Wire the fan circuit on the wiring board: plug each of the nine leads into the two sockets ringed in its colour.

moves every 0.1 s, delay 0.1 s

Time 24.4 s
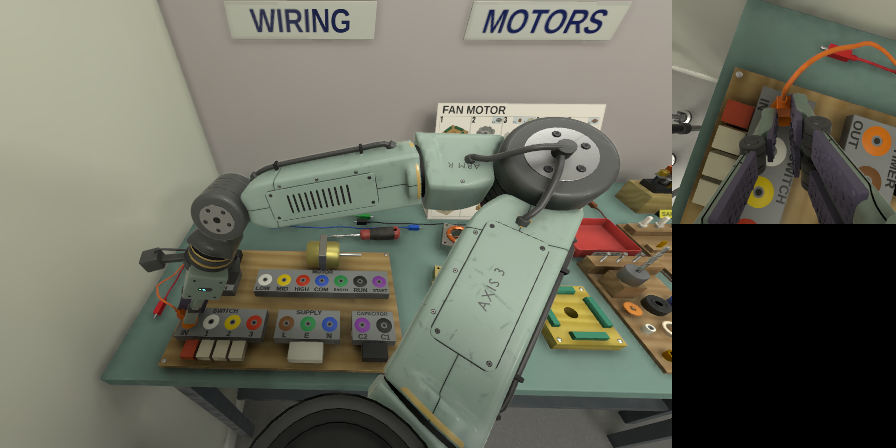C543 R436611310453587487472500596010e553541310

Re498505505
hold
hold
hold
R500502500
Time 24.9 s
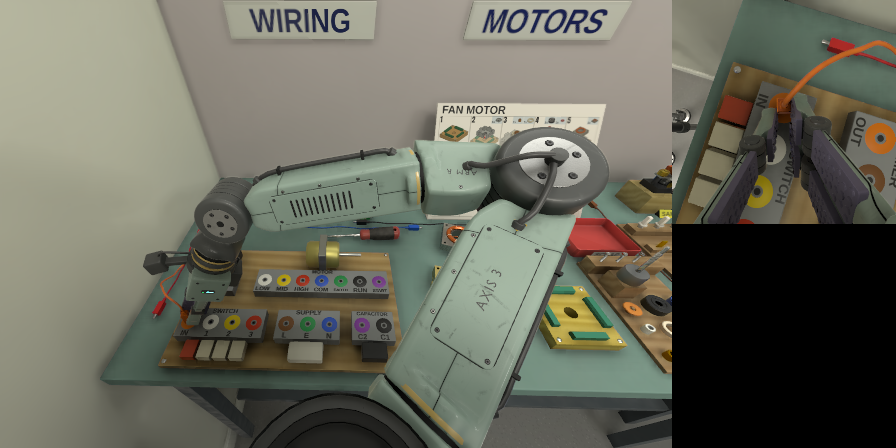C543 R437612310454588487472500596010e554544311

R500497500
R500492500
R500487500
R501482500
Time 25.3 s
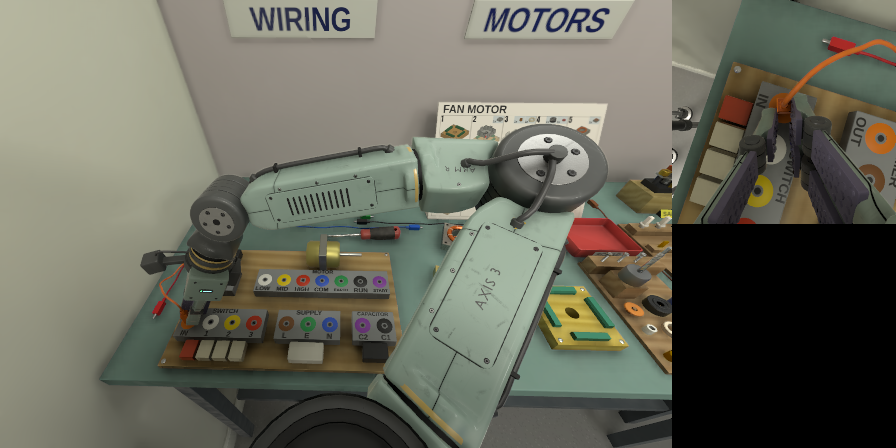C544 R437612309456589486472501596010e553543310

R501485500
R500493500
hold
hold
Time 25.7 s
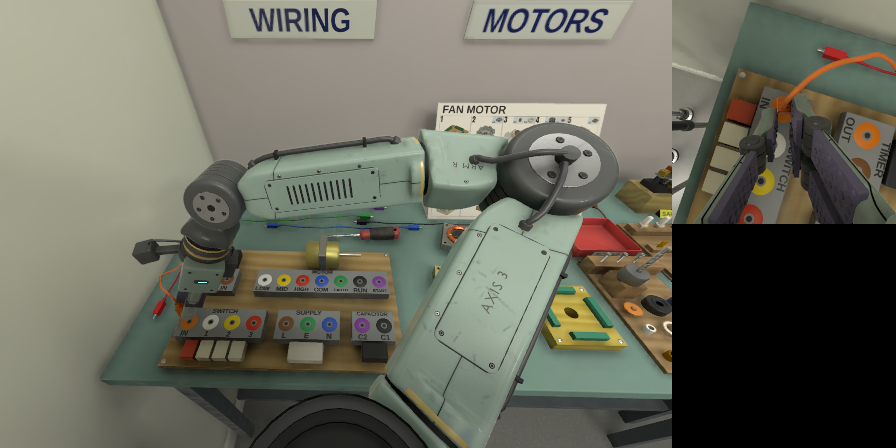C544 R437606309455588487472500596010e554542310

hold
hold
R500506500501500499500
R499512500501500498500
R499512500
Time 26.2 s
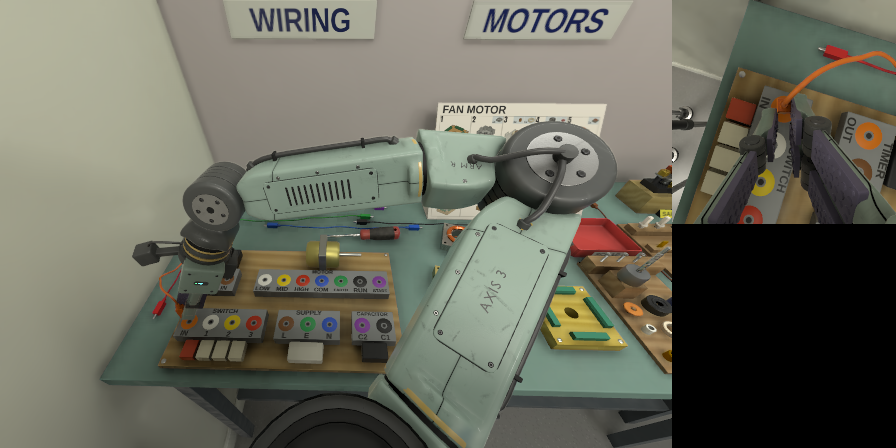C544 R437608309456589487472500596010e554542310

R500509501
R501507500
R500505500
R500503500500500499500
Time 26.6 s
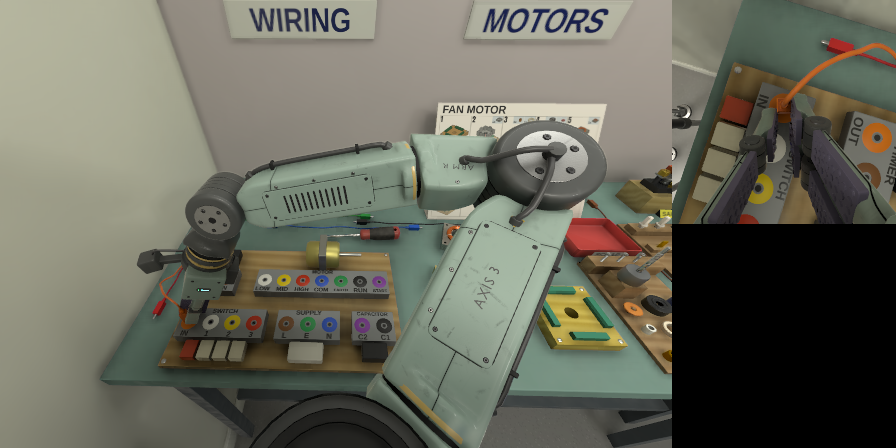C543 R437611309456589487472500596010e553542311

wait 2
R500503500
R500504500
R500505500
R500505500
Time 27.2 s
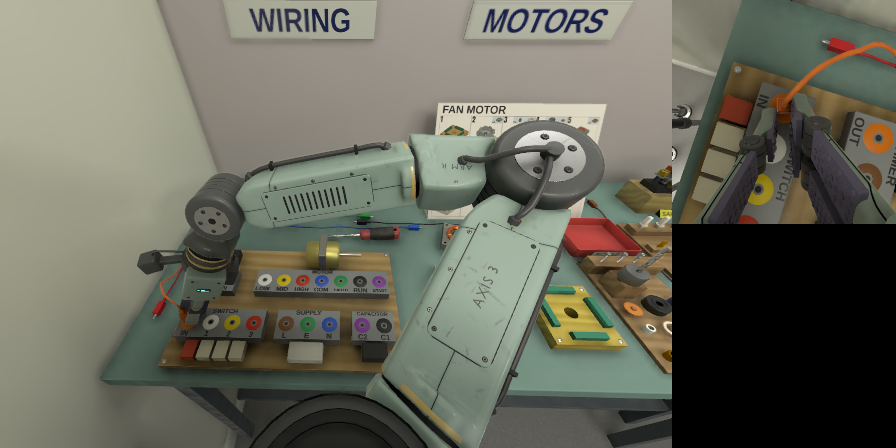C543 R437611309457589487472500596010e552542311

R500506500
hold
R500507500
R500508500
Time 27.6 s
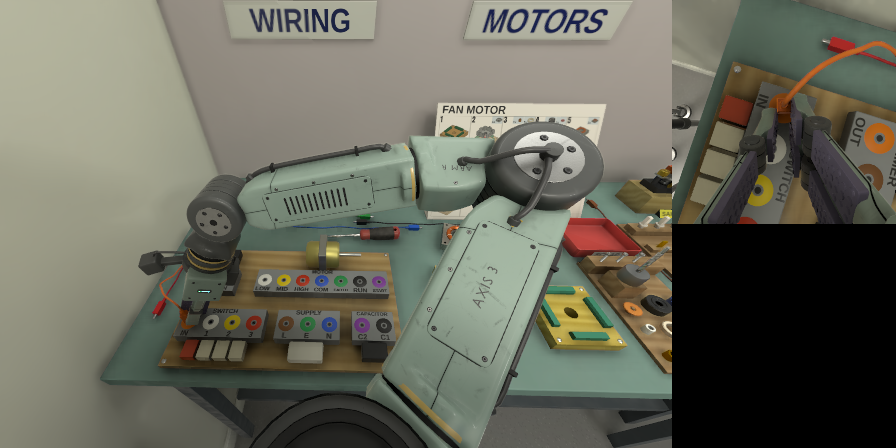C543 R437612310456589487472500596010e552543311

R500510500
R500511500
hold
hold
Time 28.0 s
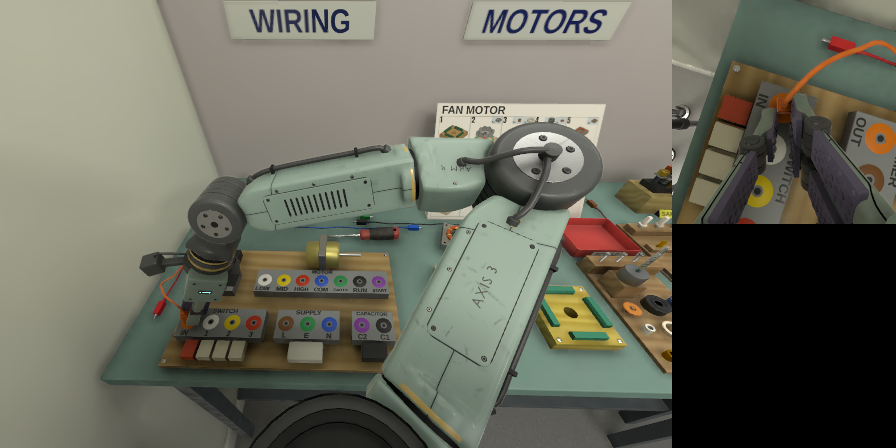C543 R437613310456589488472499596010e552543312

R500507500
R500503500500500498510
R500502500500500499509
hold
hold
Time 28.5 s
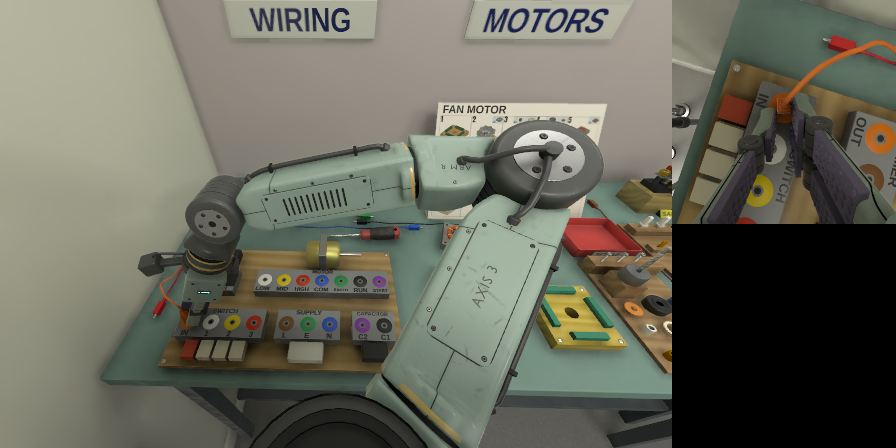C543 R437612309457589488472499596015e552542311

R500501501499500501500
R500498500495500513500e524527494
R499494500493500523500
R500494500495500519500
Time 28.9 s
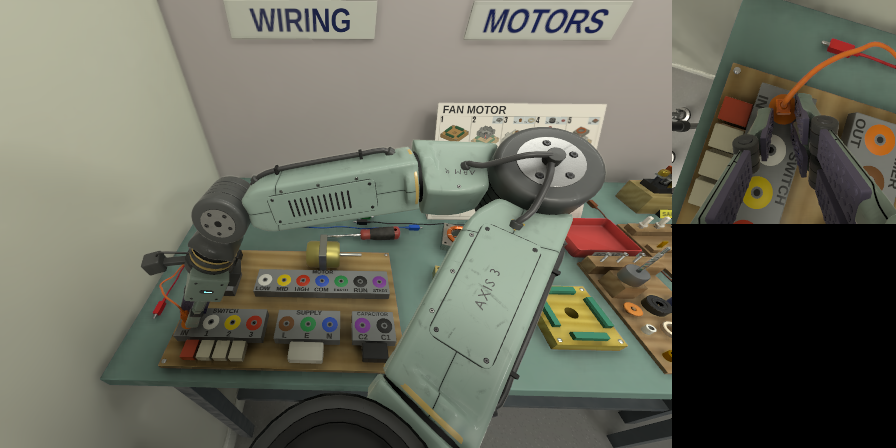C543 R437612309451586485472500596018e557547311

R500498501498500508481
R499501500499500501500
hold
hold
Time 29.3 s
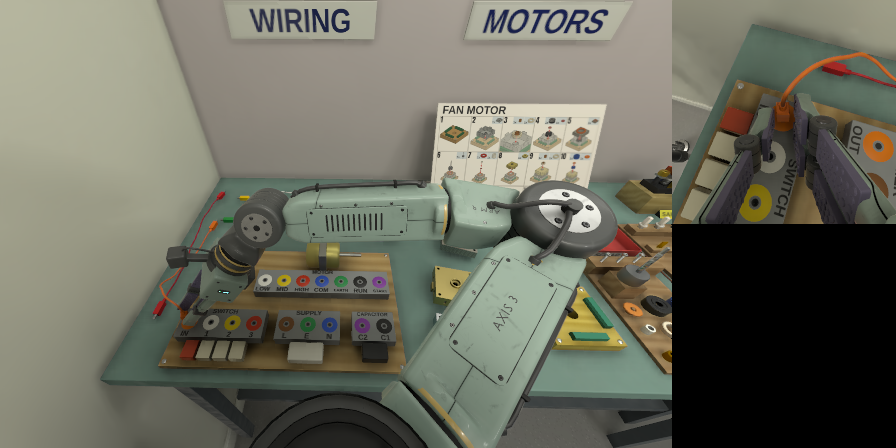C543 R437611309437576482472500596013e565558308

hold
hold
hold
hold
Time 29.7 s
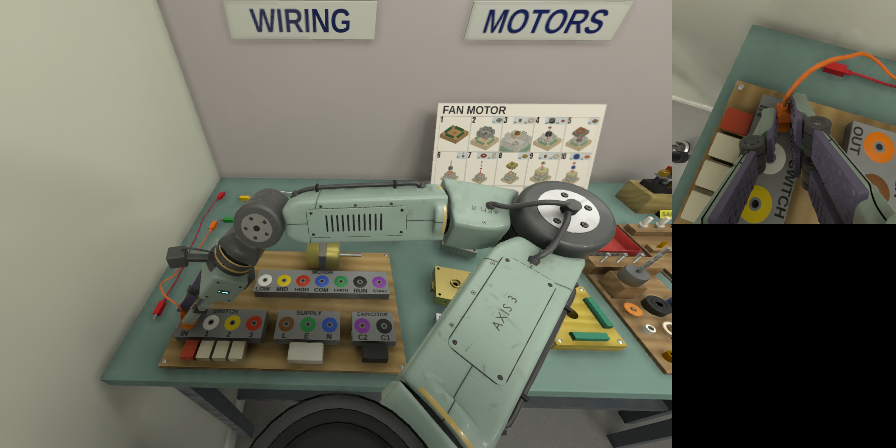C544 R437611309437575481472500596010e564559308

R500502500
R500504500
R500506500
R500507500
R500509500
R500510500
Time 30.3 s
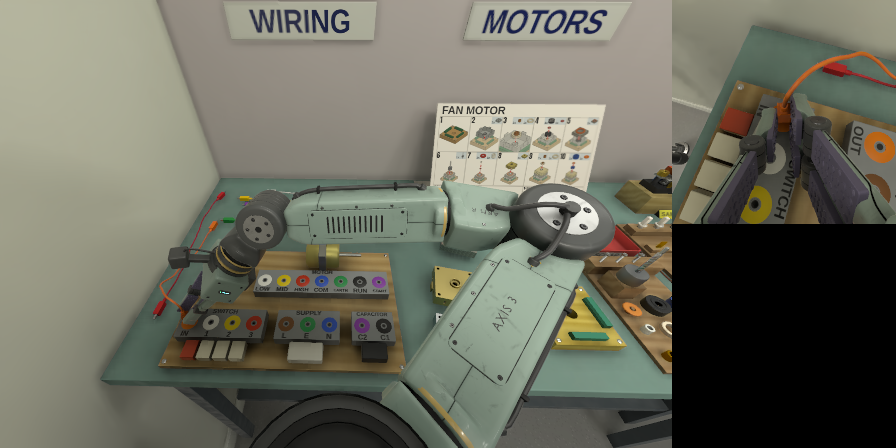C543 R436612310436575481472500596010e565560308

hold
hold
R500504500
R500499500
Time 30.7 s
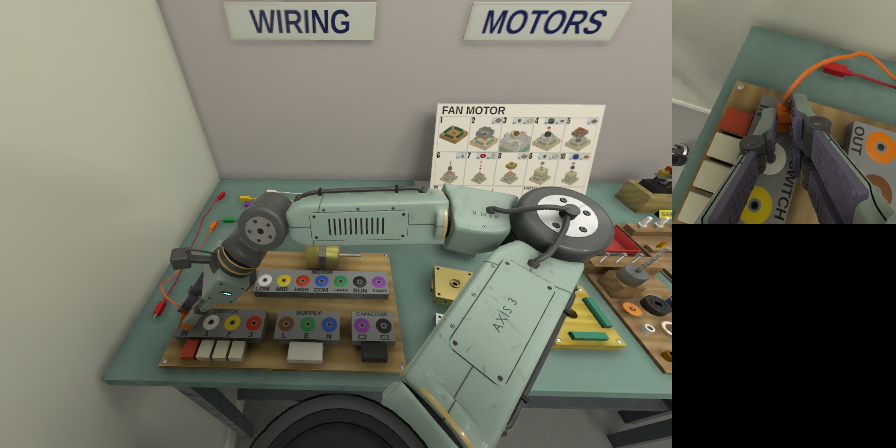C543 R436612310435574481472500596010e565561308

R500498500
hold
hold
R501497500
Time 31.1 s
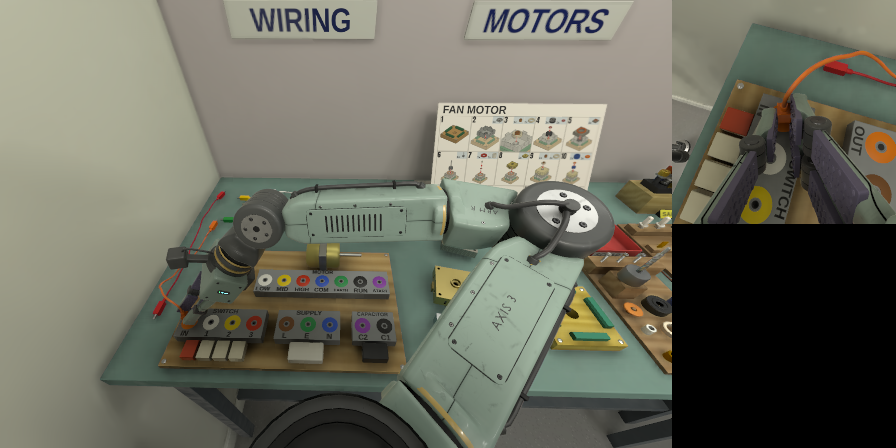C544 R437611309437576481472500596010e564559308

R501496500
hold
hold
R501498501
R501500501500500501510
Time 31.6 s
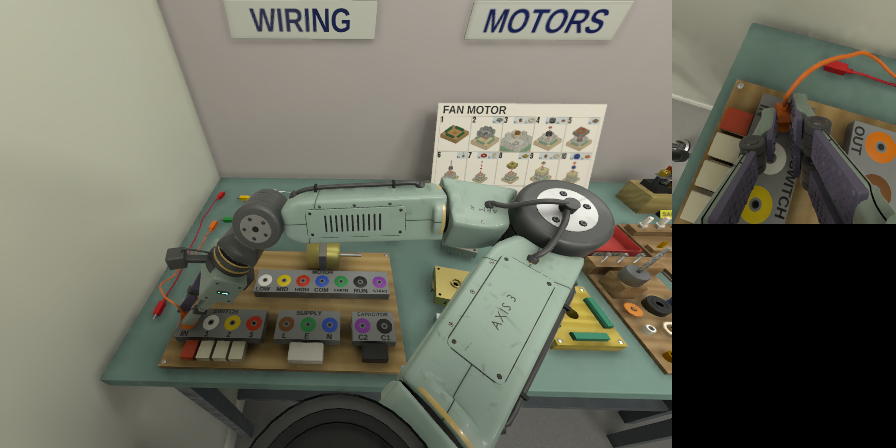C544 R437611309438576482472500596010e564558308

R501501500500500501509
R501501500
hold
R501499500
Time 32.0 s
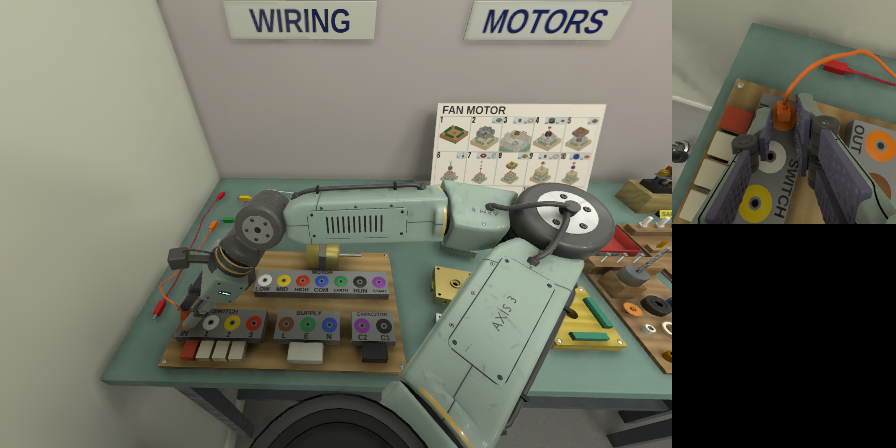C544 R437612309437575482472500596019e565559308

R507490502
R514479505501499499500
R520467511502495494500
R521460518504489489500
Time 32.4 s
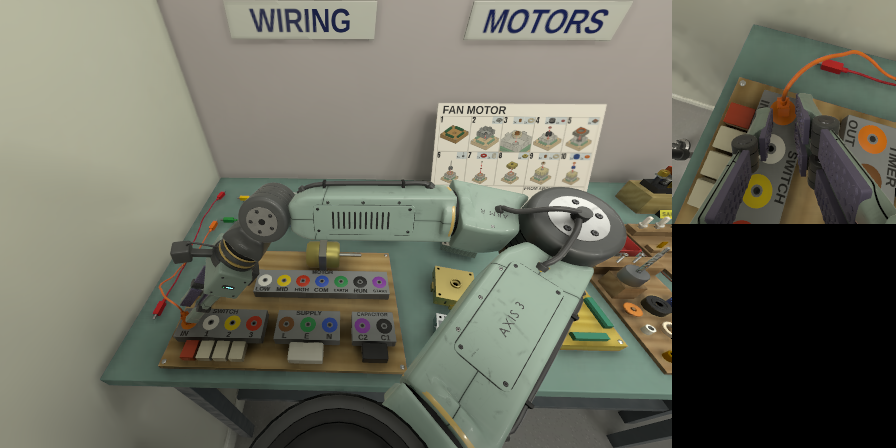C544 R440607310437576482472500596019e567559305

R509465531506484485500
R494477542508480482500
R485488548510479481500e437482543
R483494551512478481500e434495542
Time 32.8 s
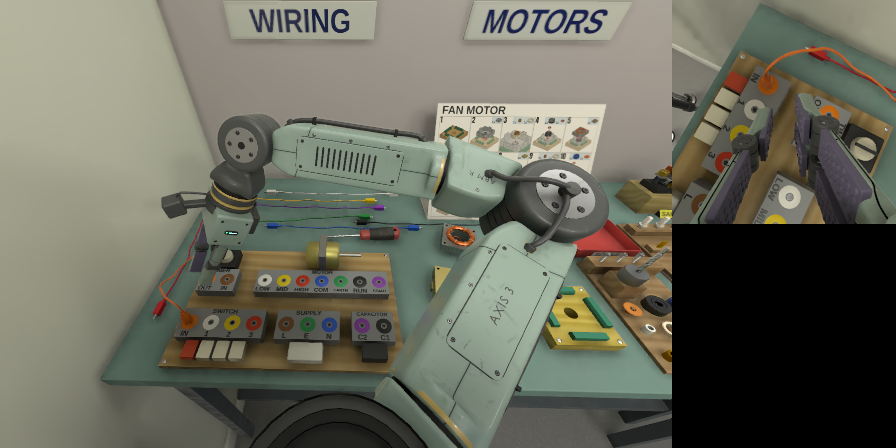C543 R444594322457588478452499588019e556551312

R483497552514478483500e435500535
R483499551515479484500
R483499551517479485500
R484500550518479486500
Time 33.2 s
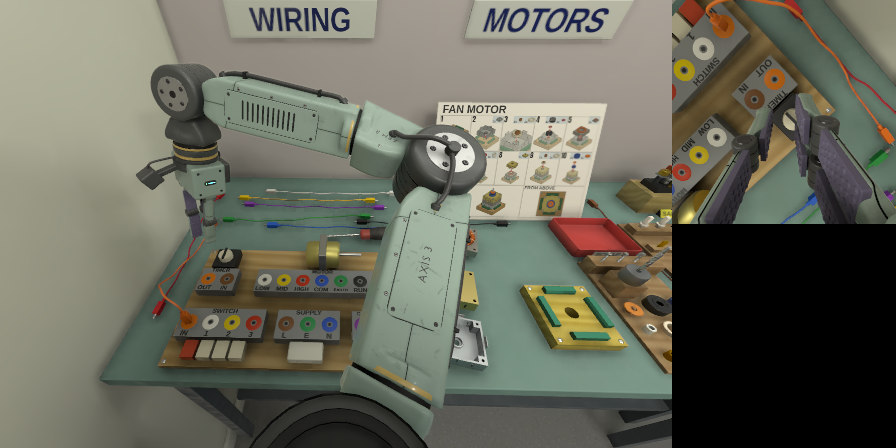C544 R437591343486598485427500569019e530549327

R483504550520479487500
R482509548520479489500e464492503
R481518543521479491500e473496502
R481525538521479492500e481509506
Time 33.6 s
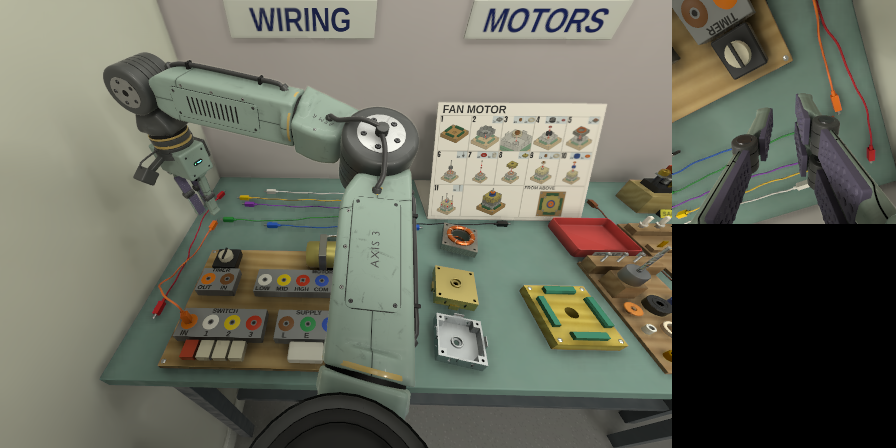C544 R430593364505599510410500544019e512545330

R481530531521480494500e489521509
R483532524518482496500
R486529517514487498500
R490521512509492499500
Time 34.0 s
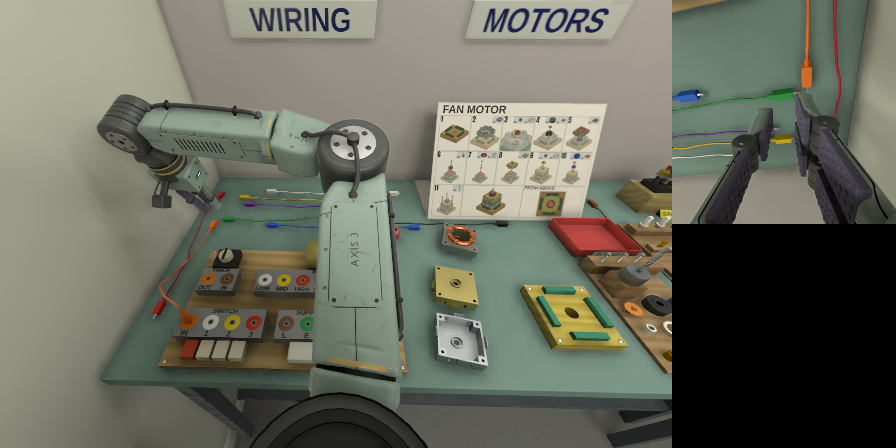C544 R423605377507592538402501517019e506551333

R494512506504496500500
hold
hold
hold
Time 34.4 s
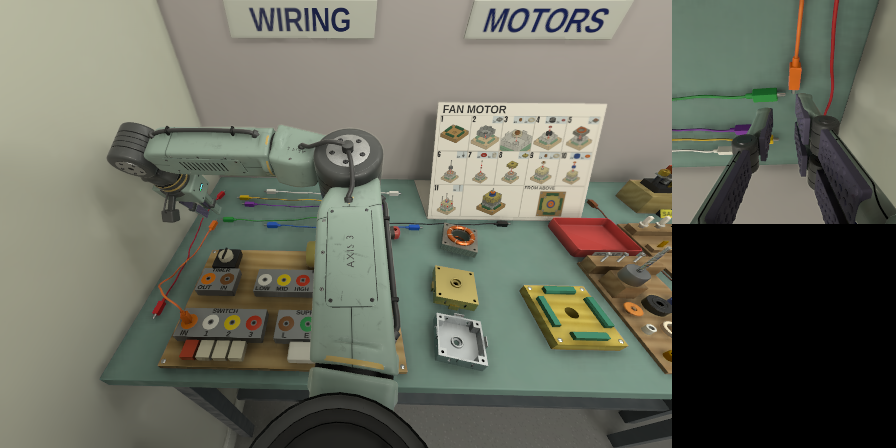C544 R420611380505589545401500510019e505554334

R496505497
R493510494500501500500
R492513493
R495513494
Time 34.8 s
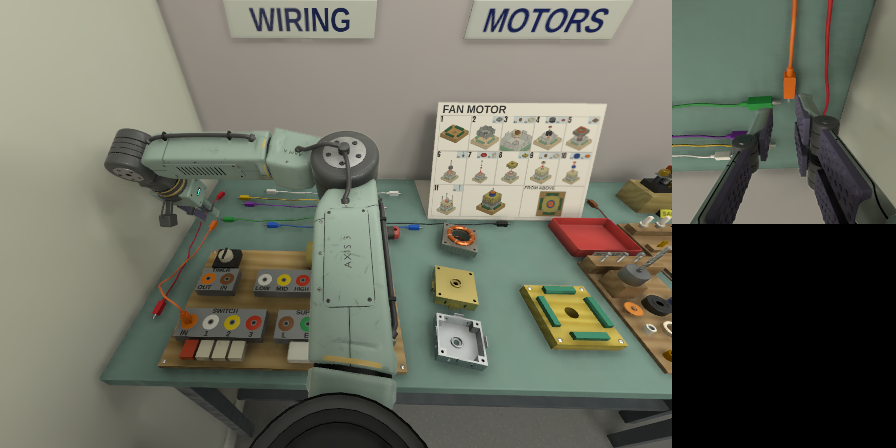C544 R418613378505589545401500511019e504555334

R497515497e498504501
R499517499e500504501
R500514500
R500509500
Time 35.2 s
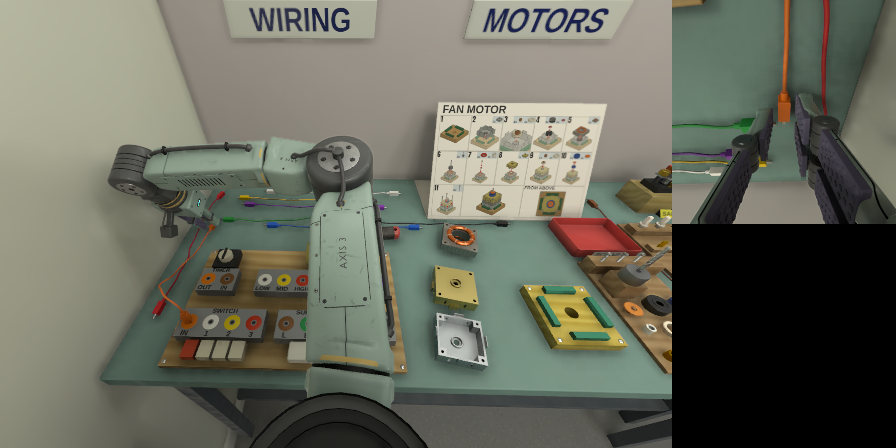C544 R417620377505589545401500511019e503557335

hold
hold
R500502500500500500481
hold
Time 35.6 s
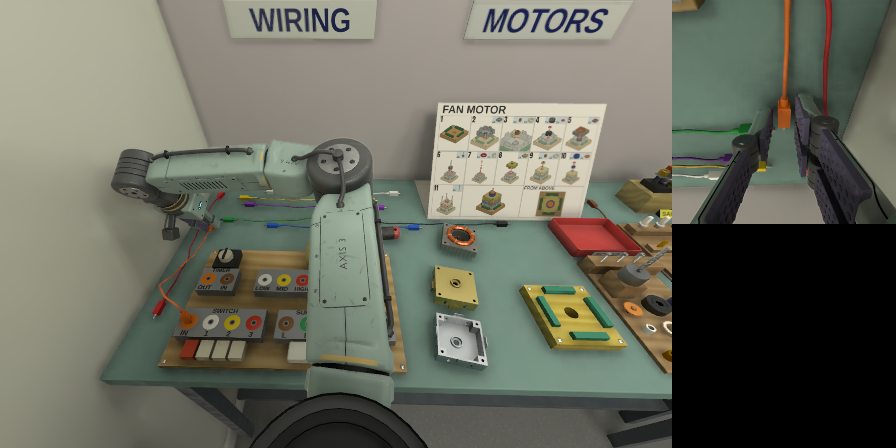C543 R417621378505589545401500511019e503558335

hold
hold
hold
hold
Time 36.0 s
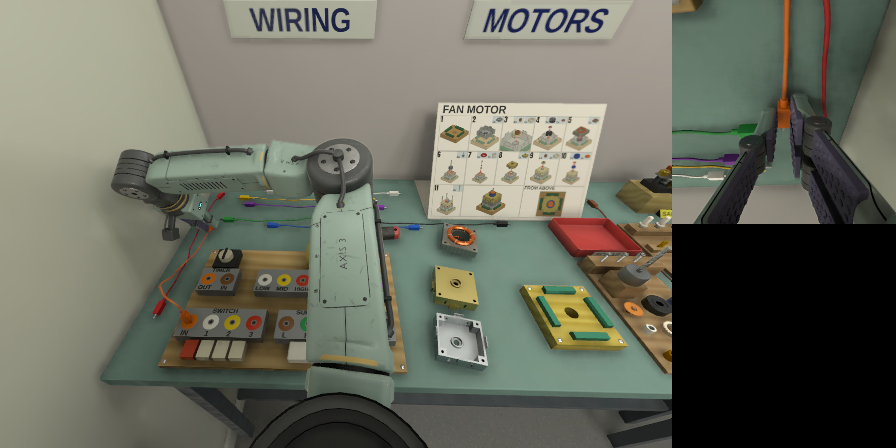C543 R417621377505589545401500511010e503558335

hold
hold
R504489499499500500500
R508475498497501500500
R512457498487502501500
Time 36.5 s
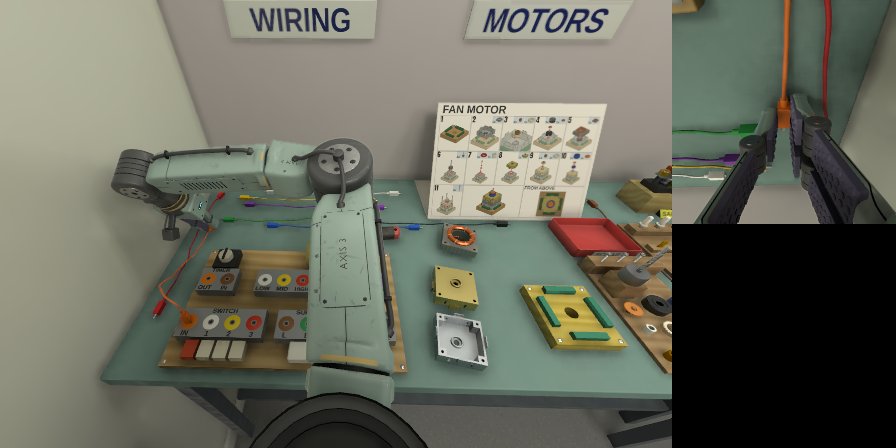C544 R417620377505589545401500511010e503558335

R515448498477503503500e504486496
R517448494472506505500e500488497
R520452489471510505500e498492498
R522462480471514506500e505498499
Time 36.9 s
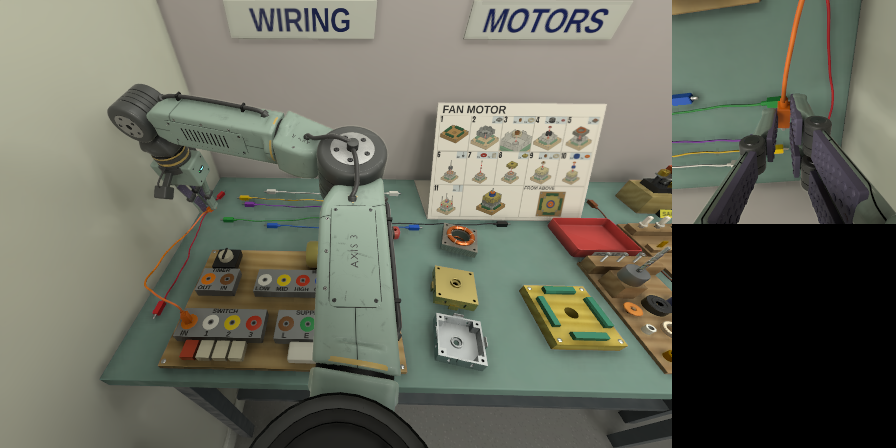C544 R423600376503598520401499516010e506553333

R523474472473516507500e516504500
R523487466475519509500e531512500
R522497464477521509500e541519499
R521503465479523510500e549523496
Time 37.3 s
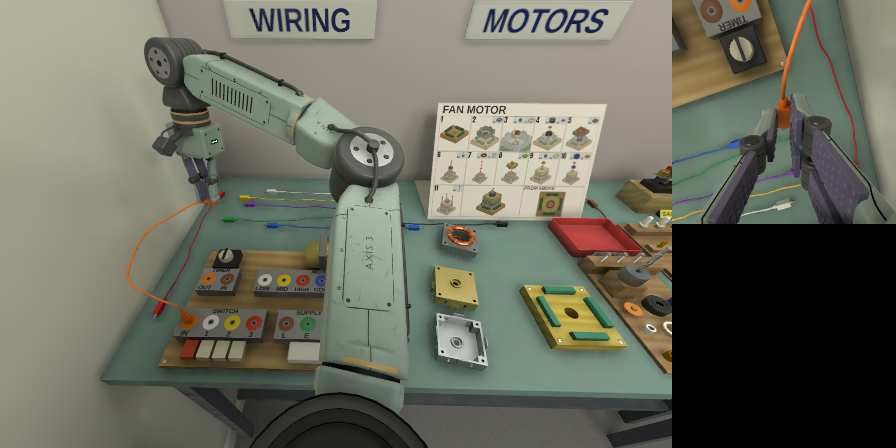C544 R432588365492598482408499538010e513554333

R520505466481524511500e556526491
R519506467483525513500e560528485
R517507468485526513500e561531479
R515509469488527514500e562535472
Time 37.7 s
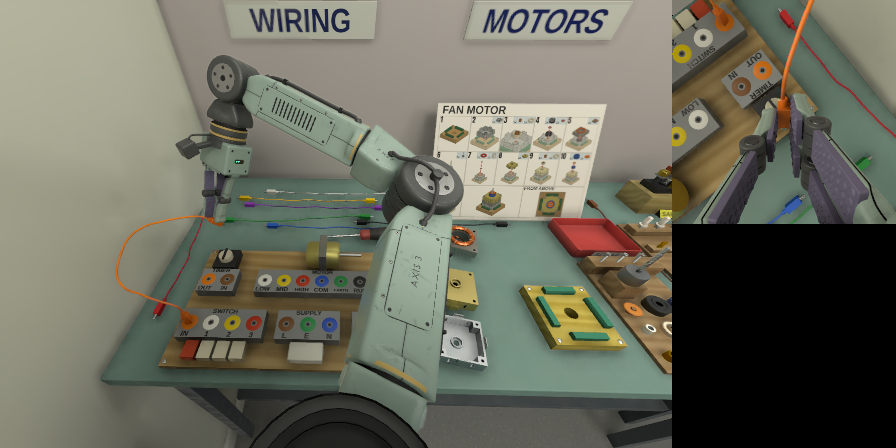C544 R441590351467588465426499567010e535564329

R512511470489528514500e561534465
R507514473491527514500
R501519476493527514500
R490524483496522512500
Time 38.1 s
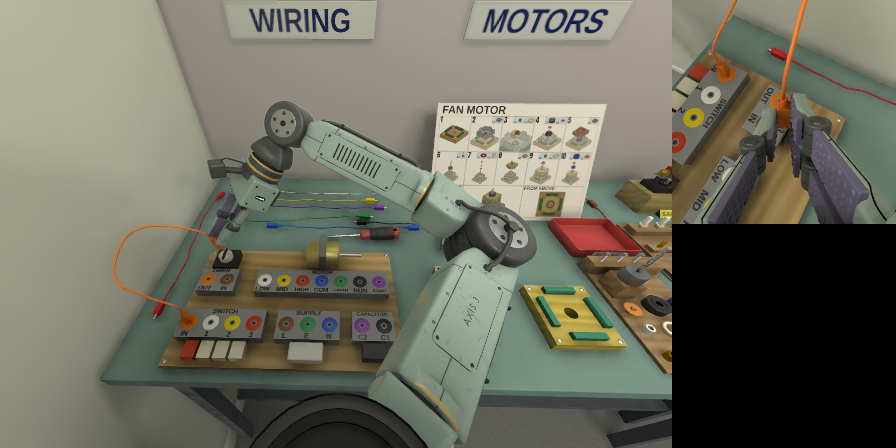C544 R446595339438573471458500591010e560577316

R480525489497516509500
R476520493
R478513495500503501500
R486506497500501500500
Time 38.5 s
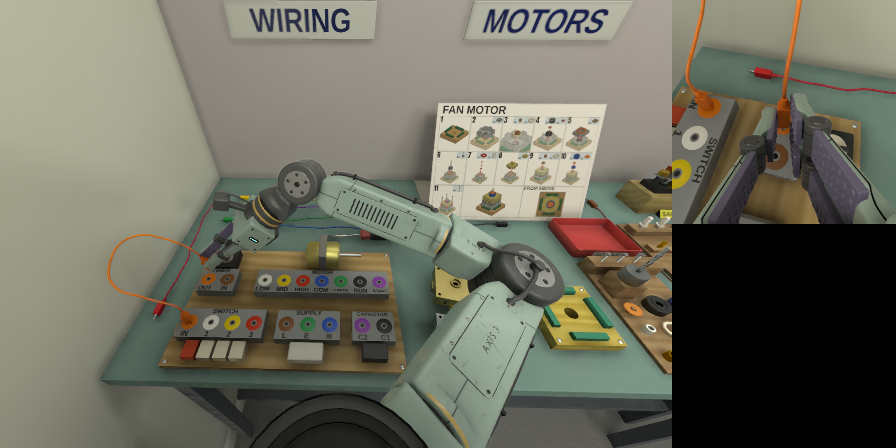C544 R439604333424563484480500598010e567587309

hold
hold
hold
hold
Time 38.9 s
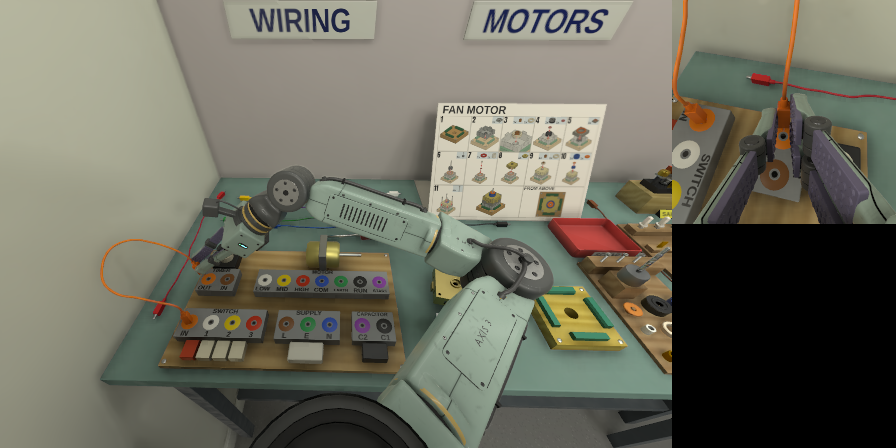C544 R436606333424563485481500598010e565586311

R501505500
R502510500
R502511500e502503497
R501508500
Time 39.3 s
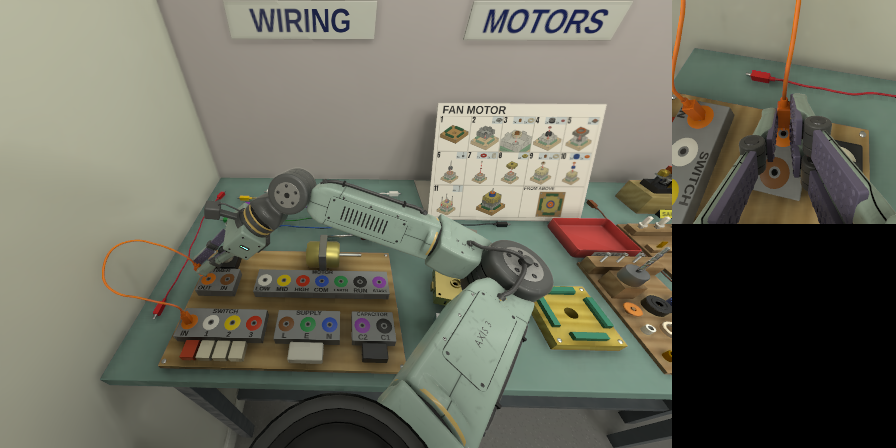C544 R436608333424563485481500598010e565588310

R501505500
R500504500
hold
R500503500
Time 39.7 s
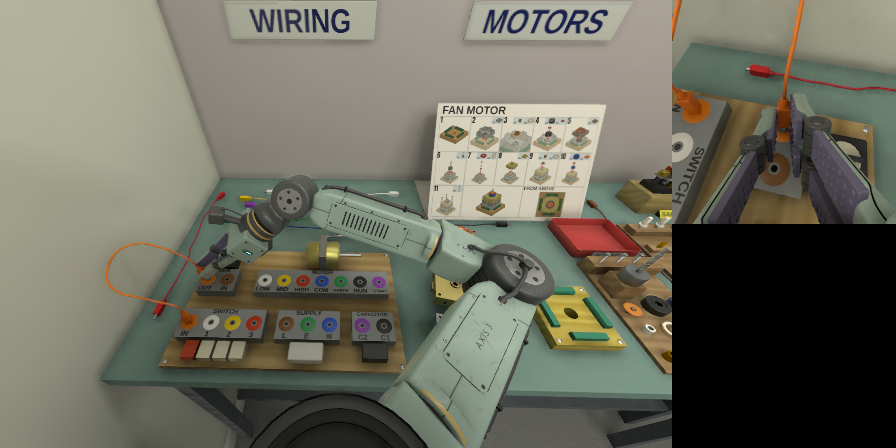C543 R436610333424563485481500598010e566589310

hold
hold
R502502500501500495500
R503501500502500490500
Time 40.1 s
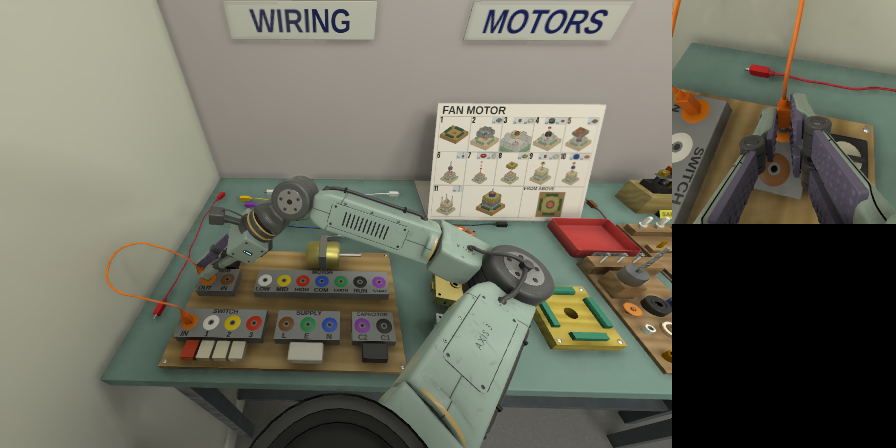C543 R436610333423563485481500598010e566589310

R503501501503500487500
R503501501502500487500
R503505501501500491500
R502509501
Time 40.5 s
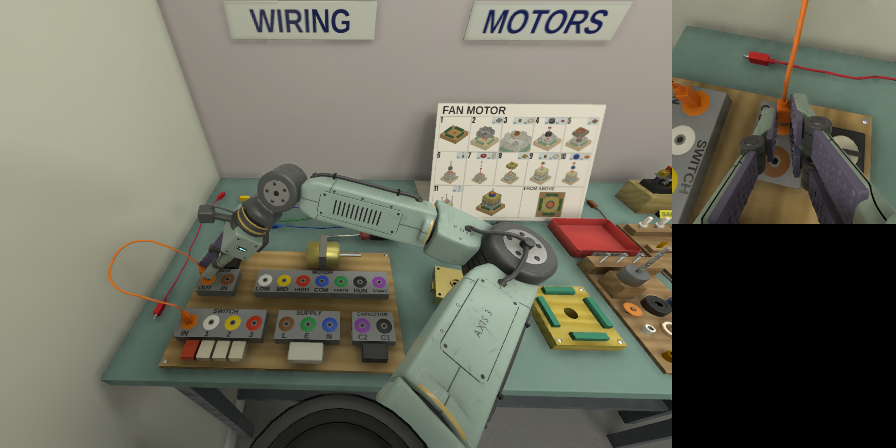C543 R437610333433573487481500598010e563578313

R502512500
R501513500
R500512500
hold
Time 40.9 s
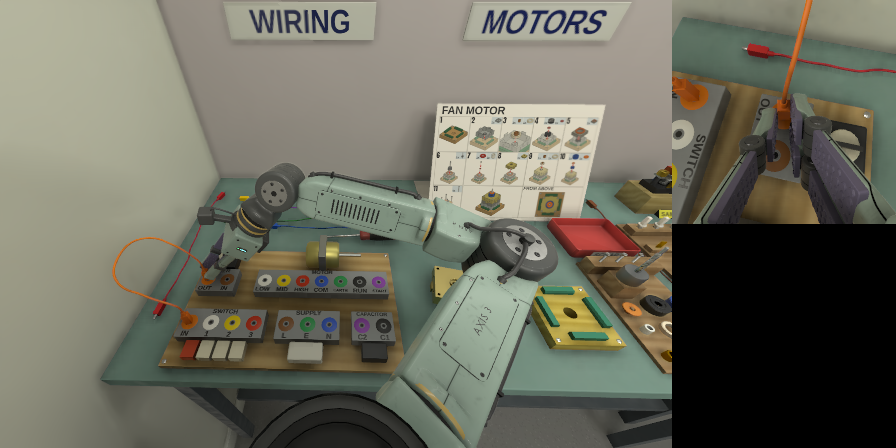C543 R438611333434574488481500598010e563578313

hold
R499510500
R499511500
hold
hold
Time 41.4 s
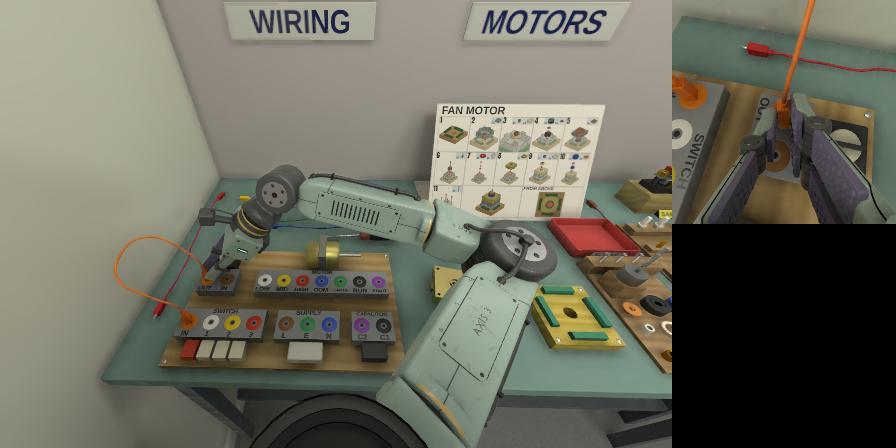C543 R438612333434574488481500598010e563579313

hold
hold
R499504500
R499499500
R499498500
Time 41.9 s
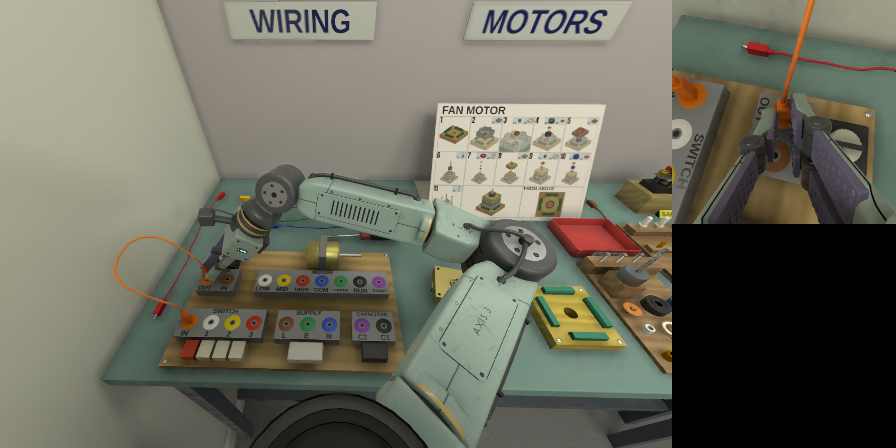C543 R438612333435575487481500598010e563579313

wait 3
R500498500
hold
hold
R500499500
R500500500500500501510
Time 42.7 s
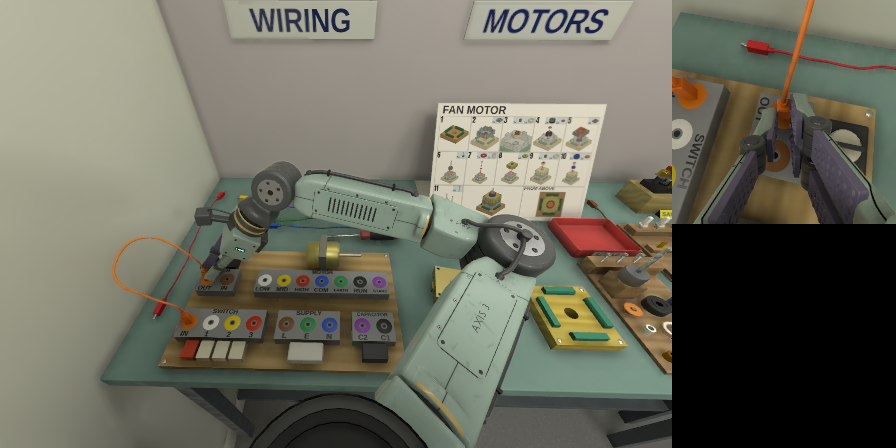C544 R438612333436576487481500598010e562577314

R500500500500500501509
hold
hold
R501500500
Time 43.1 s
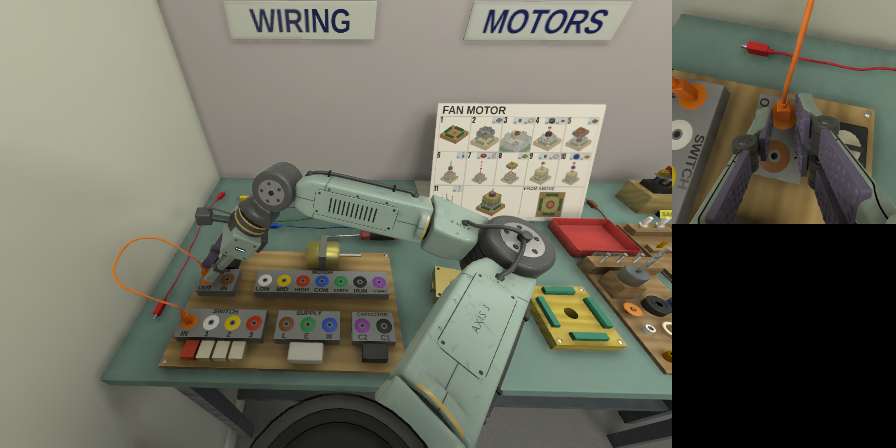C544 R438612333436576487481500598019e562577314

R507492501e505494495
R513481502
R520467504
R522456505
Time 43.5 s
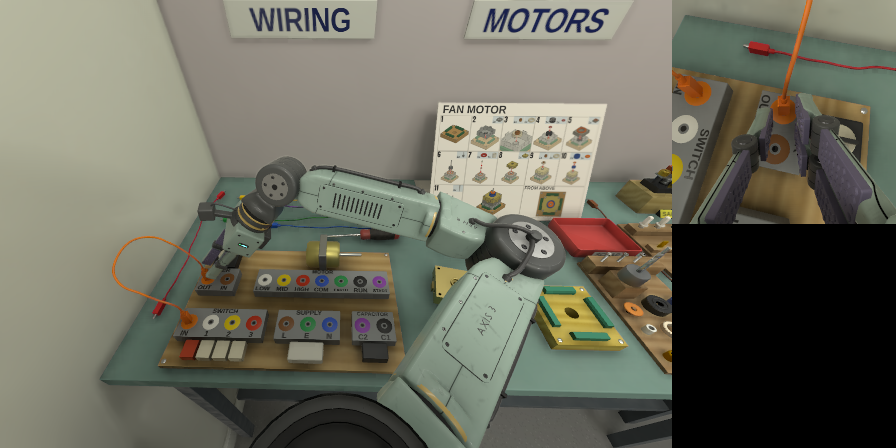C544 R440608333436576488481500598019e564575312

R518451504
R513447502e502478495
R506451500e496475499
R502456500e494477501
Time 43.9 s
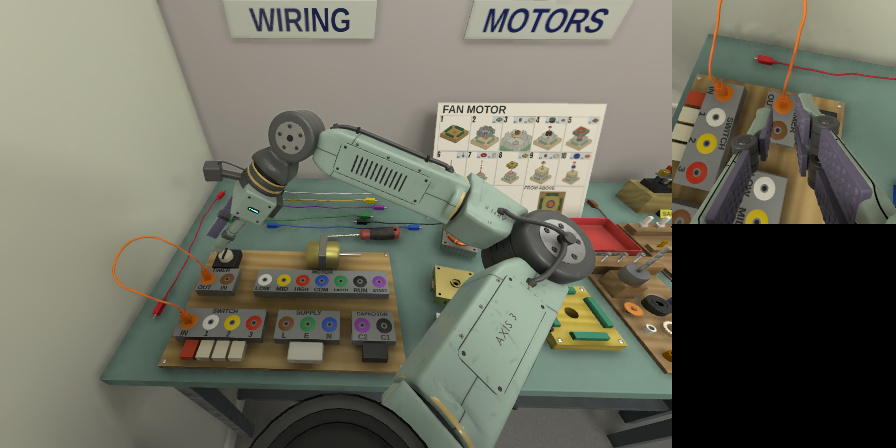C544 R448588335436576488481500598019e567568308

R499466500e494483502
R499475500
R500487500
hold
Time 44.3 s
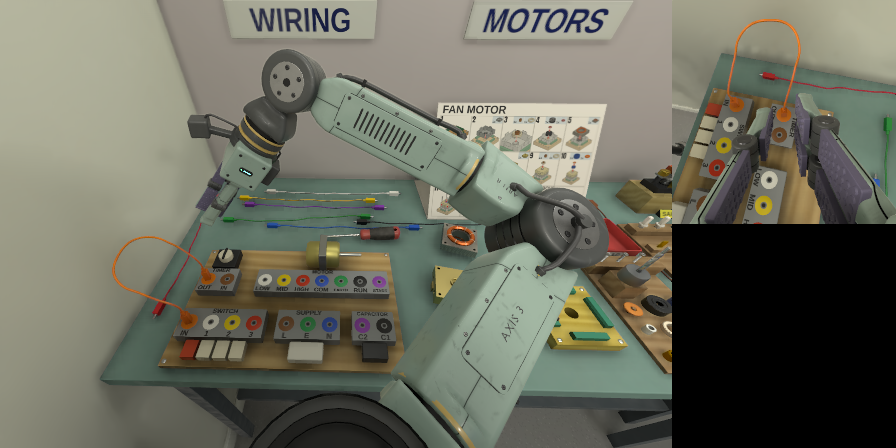C544 R448572335436576488481500598019e564560309

hold
hold
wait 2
B500499500
B500496500
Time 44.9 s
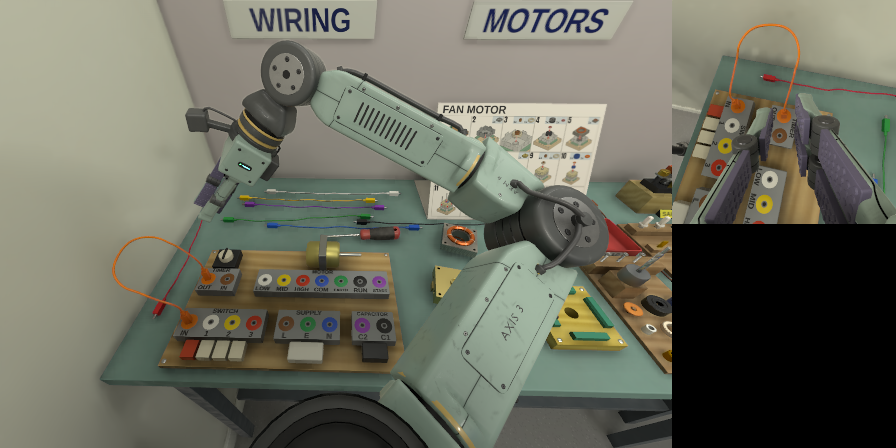C544 R449571335436576487481500598019e564560309

R500500500 B500493500
B500490500
B500487500
B500484500
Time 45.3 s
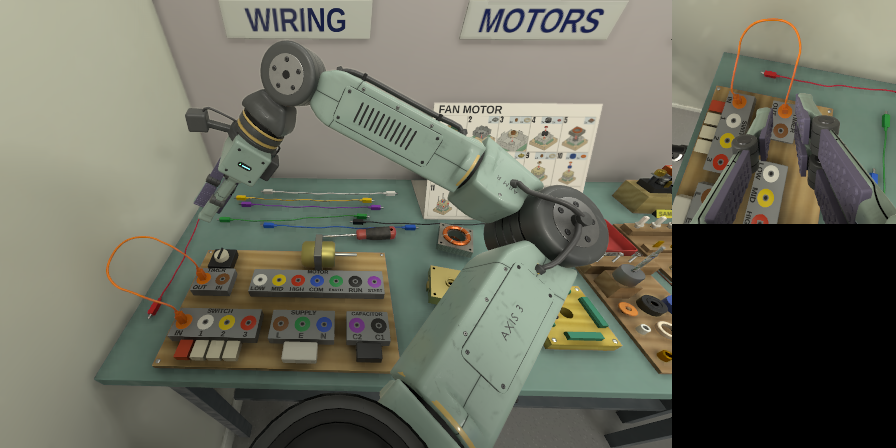C544 R448571335436576487481500598019e563560309

B500482500
B500479500
B499477500
B499474500
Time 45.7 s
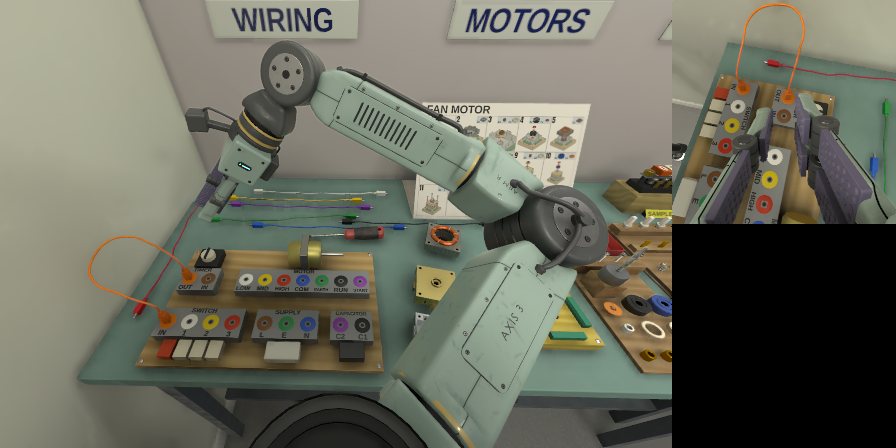C544 R448571335436576487481500598019e563560309

B500471500
B500469500
B500467500
B499465500
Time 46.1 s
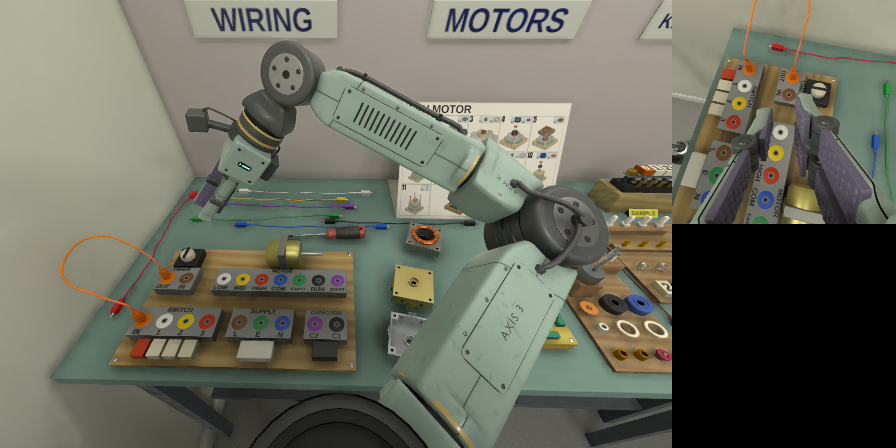C544 R448571335436576487481500598019e562560309

B499463500
B500461500
B500460500
B500458500
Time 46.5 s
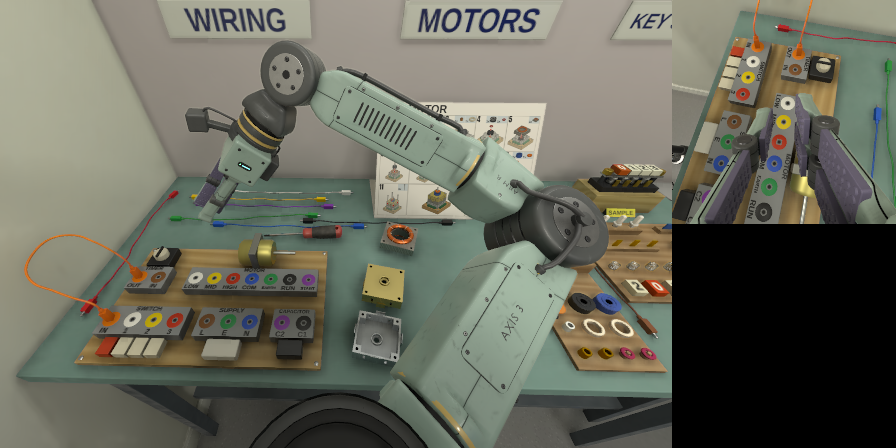C543 R449571335436576487481500598019e562560309

B499456500
B499455500
B499455500
B500454500
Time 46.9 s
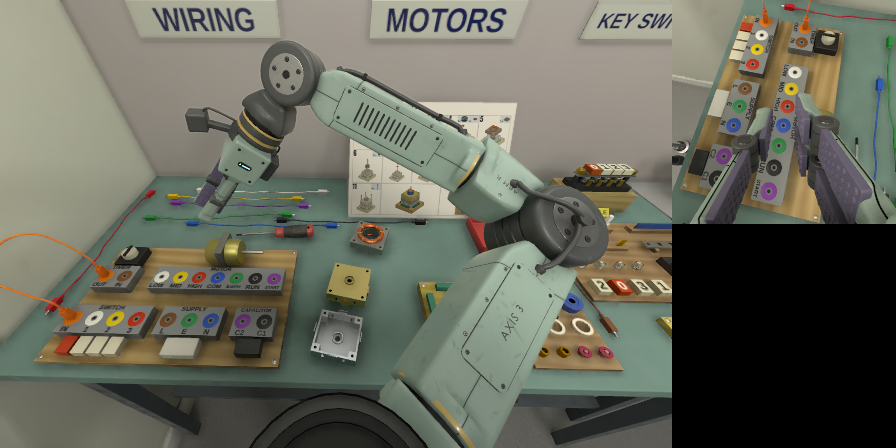C544 R448571335436576487481500598019e562560309

B500453500
B500453500
B499453500
B499453500
